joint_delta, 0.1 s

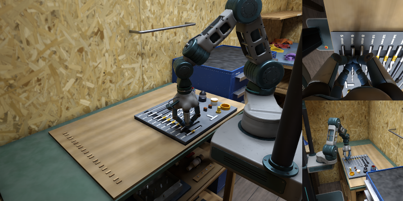R joints 61 -114 19 123 7 44 94, 341 71 64, 0 -14 -99, 70 -70 10, 4, tips 0 -11 157, 13 0 156, 0 12 157, -12 0 156. Torso joints 579. Base. Camera -178 757 567, 67 -62 -42, -69 -73 -3

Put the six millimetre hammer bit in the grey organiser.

R499500503501500496496496t500520487i471500479m500470479r528500480 B500500500
